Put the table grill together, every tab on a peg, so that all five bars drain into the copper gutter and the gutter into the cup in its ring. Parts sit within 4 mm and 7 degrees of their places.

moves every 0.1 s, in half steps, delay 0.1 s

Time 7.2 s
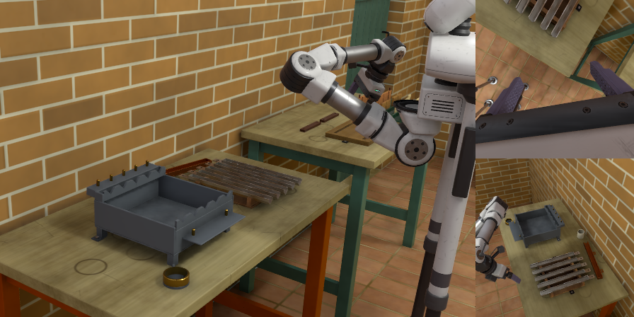C520 R601621713462590521481470593110e550578650

hold
B501498501
B502493504
B505486507
B507479511
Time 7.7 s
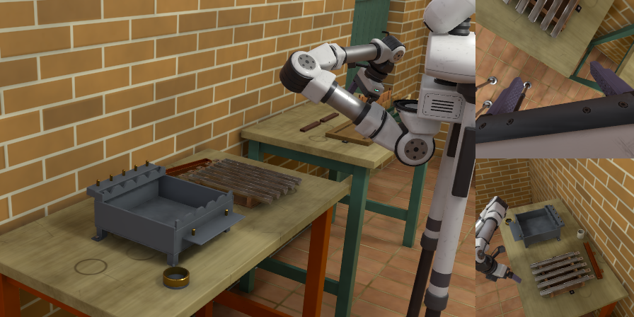C520 R600621714461590521480469593110e550578650

B510472514
B511467517
B513463519
B514460521
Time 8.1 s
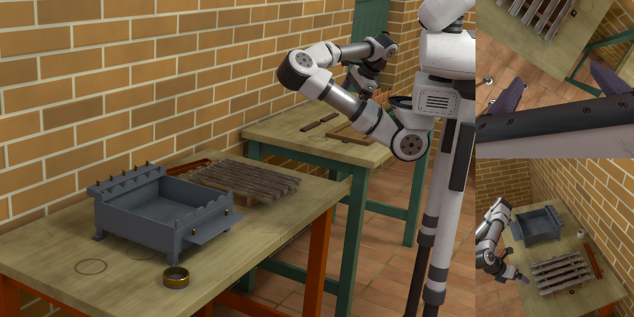C520 R595621723461590520476470592110e548578656

B514459522
B514459522
B514460521
B513463519
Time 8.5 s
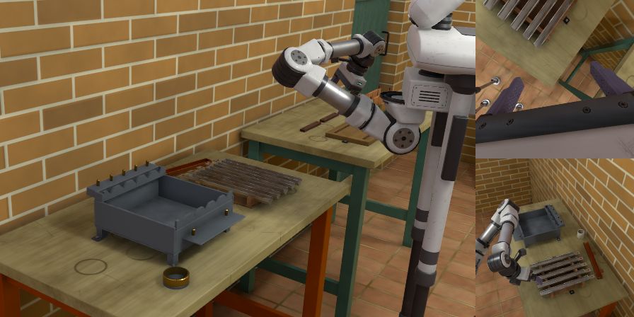C520 R588621736459590517470470591110e545579666

B512467517
B510471515
B508477513
B505484509
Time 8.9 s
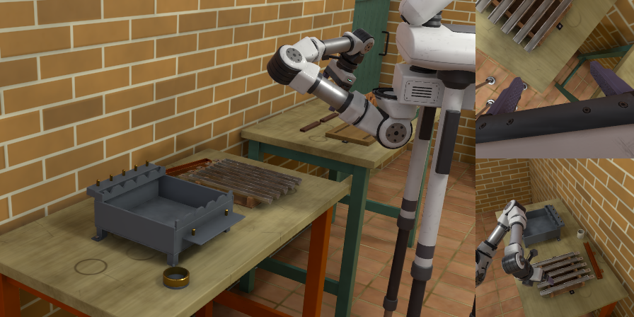C520 R582621745459590515466470589110e542579674

B503491505
hold
hold
hold
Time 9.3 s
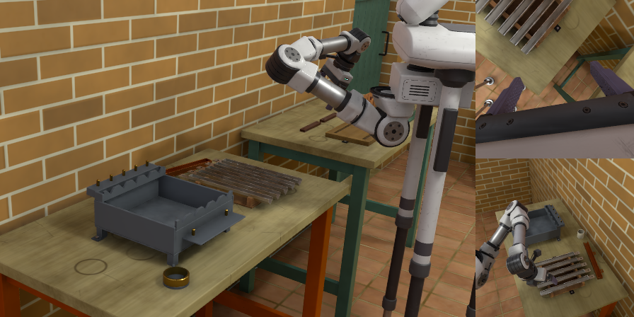C520 R580621747459590514465470589110e541578676

hold
hold
R481504496499502502468
R457506488496504502500
R431510479495504504500e496520438
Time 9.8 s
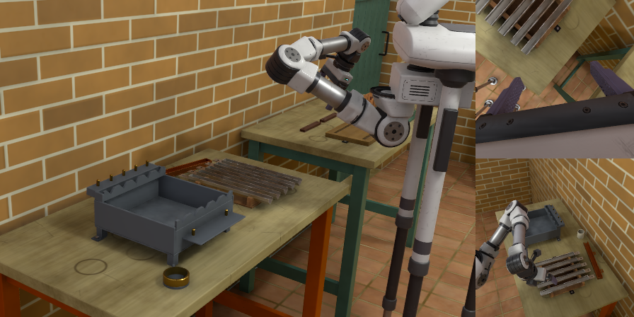C520 R578621747458590514466470589110e541581672

R412514475492506504500e503514418
R397516471491508506500
R391516470491508508500
R386518469491508508500
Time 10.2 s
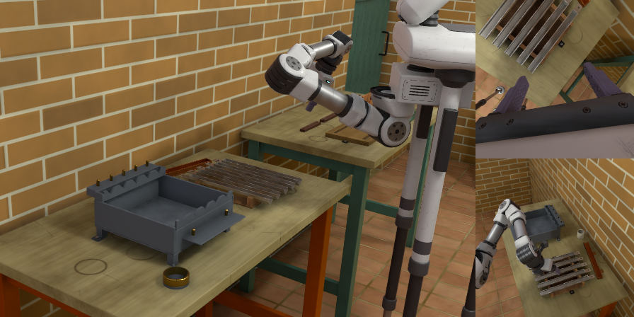C520 R559624741456589511471474592078e541586656

R386518469491508508500e519514427
R386516469491510508500e524504433
R388516467491510508500e517516446
R386518469491510508500
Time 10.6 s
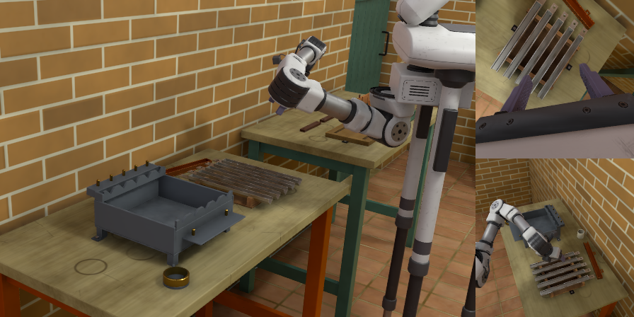C520 R538627736452588508477479595078e543589645

R385520470491508508500
R388518470491508508500
R388520470493510510500
R388520470492510511500
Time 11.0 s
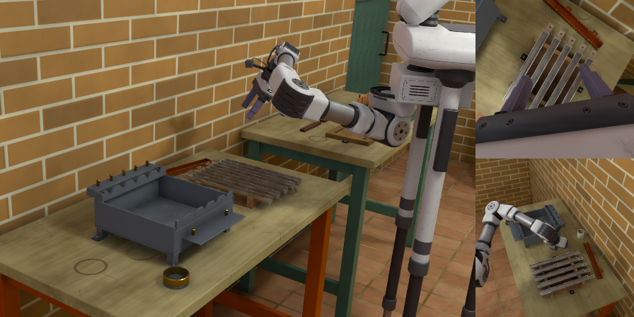C520 R515631729449586506485484597078e545594637

R388520470492510511500
R389522473493510510500
R387522472493510510500
R389524473493510510500
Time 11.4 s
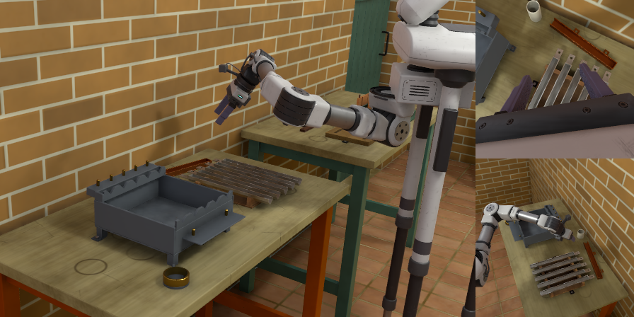C520 R492635723443582505493489599078e546599633

R390526471493510510500
R390530474493512512500
R392532475493512512500
R396534476495510511500
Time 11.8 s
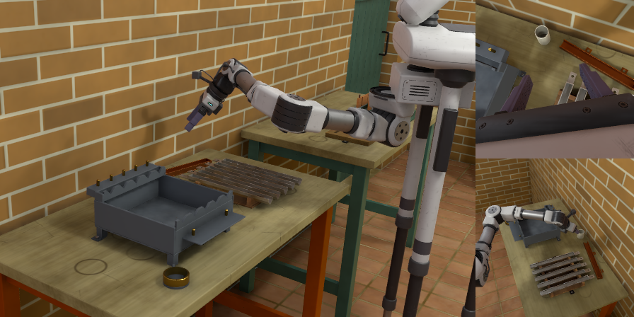C520 R468641716438579505501494600078e544604634

R402534478496510509500
R415532480496508509500
R429526485497506508500
R447520491498506506500
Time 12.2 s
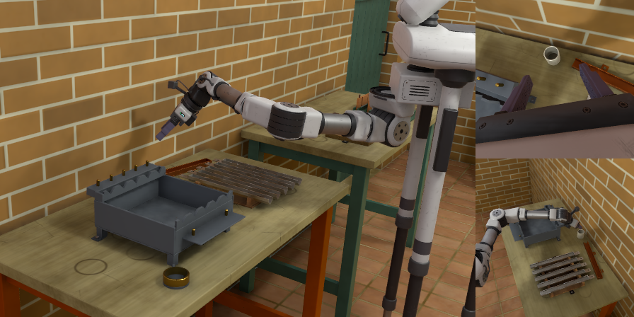C520 R448648711434575507508498600078e542610636

R462514494499504504500
R480508497
hold
hold
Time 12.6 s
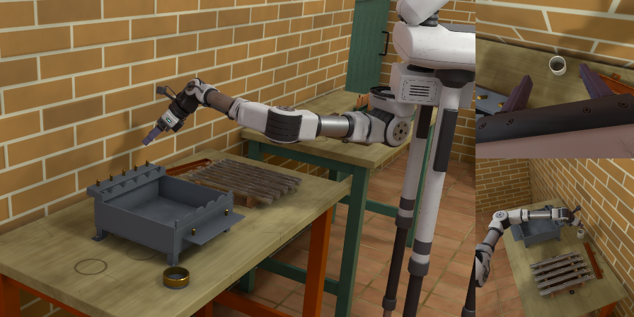C520 R439651709432573508511500599078e540613639

hold
R496516502
R490532503
R484552501
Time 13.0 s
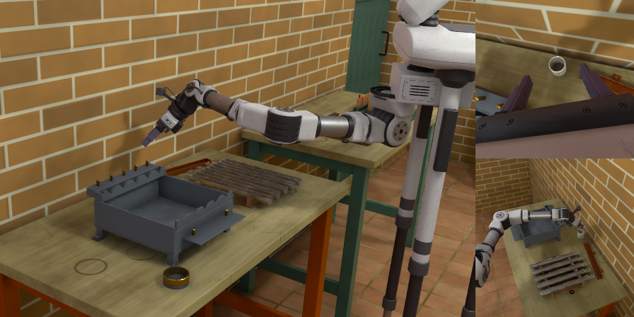C520 R438654709432573508511500599078e540614640

R483562500
R480570500500502503500
R479574502
R472572501
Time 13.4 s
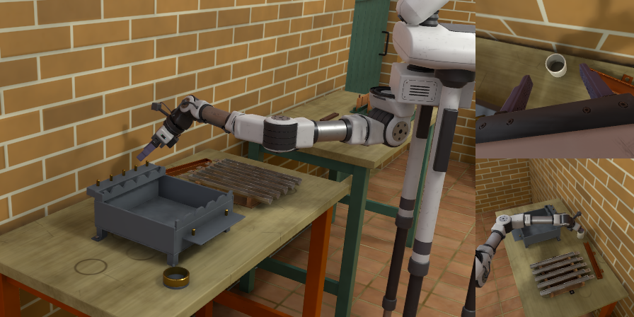C520 R434668709431572508512499599078e538622642

R468570504
R465564504
R460560503
R462552504
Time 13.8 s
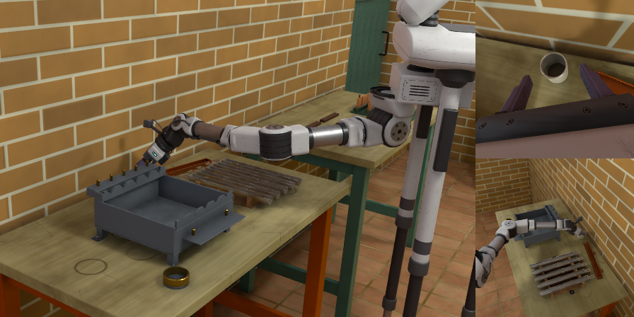C520 R426682710431572509512499599078e536630649

R468544504
R476530502
R482522501
R490512503
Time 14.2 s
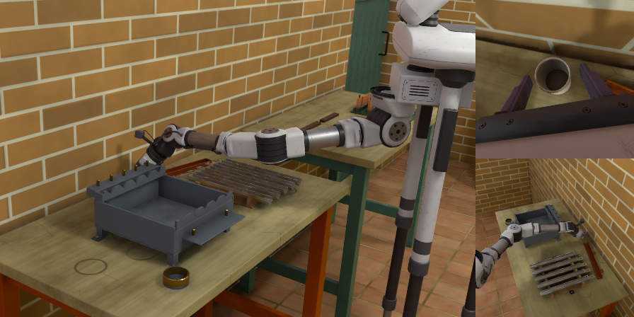C520 R421689711431572508512499599078e535633655

R497504500
hold
hold
R500494500
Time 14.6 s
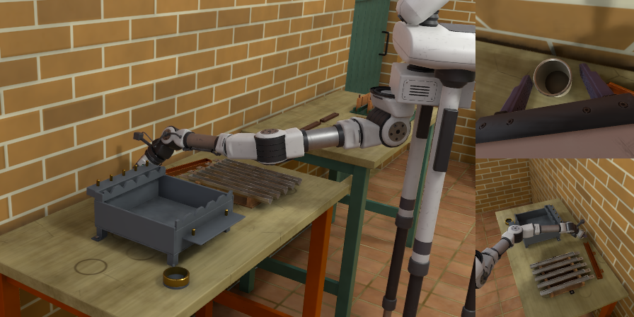C520 R420690711431572509512499599078e535634657

R500490500
hold
hold
hold
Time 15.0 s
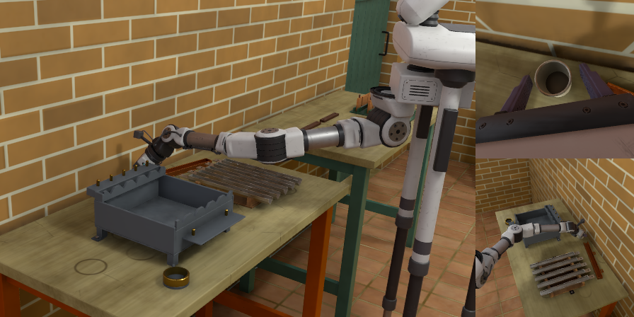C520 R420689711431572509512499599078e535634656

R500500500501500498467
hold
hold
R500500500
hold
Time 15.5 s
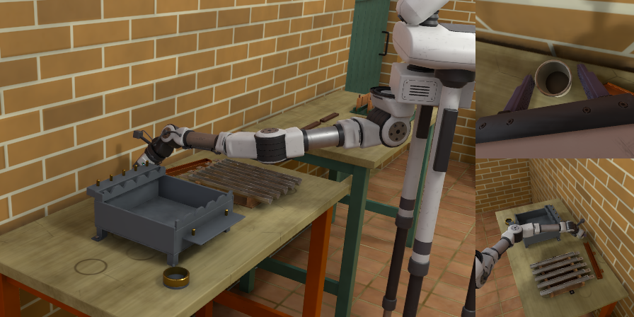C520 R420689711432572509512499599064e535634656

hold
hold
hold
R507482500
R516462502
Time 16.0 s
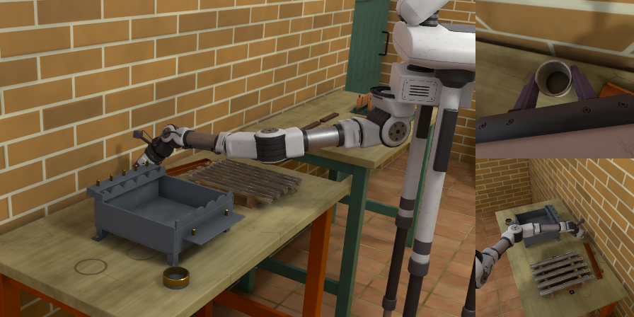C520 R421688711432573509512499599051e535634656

R522436501
R524420501
R522404491
R516396485
